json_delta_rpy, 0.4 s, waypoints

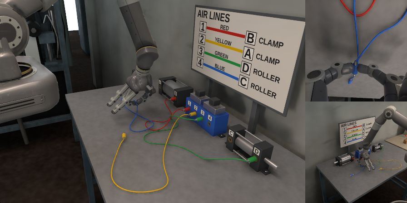R 571 210 50, -4 30 -95, -100 2 5, 6, tips 0 -18 158, 30 129 152, 0 12 160, -30 119 162. Base. Camera 0 -684 560, 54 72 -43, 80 -60 0

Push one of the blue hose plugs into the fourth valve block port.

{"arm": {"position": {"x": 13.7, "y": -71.2, "z": 4.0}, "rotation": {"roll": 4.9, "pitch": 4.4, "yaw": -27.0}, "grip": 0.00, "thumb": {"thumb_x": 0.0, "thumb_y": 12.5, "thumb_z": -7.3}, "index": {"index_x": 0.0, "index_y": 0.3, "index_z": -0.3}, "middle": {"middle_x": 0.0, "middle_y": -18.7, "middle_z": -11.2}, "ring": {"ring_x": 0.0, "ring_y": 0.3, "ring_z": -0.2}}, "base": {"forward": -0.1, "left": 0.0, "turn_left": 0.0}}
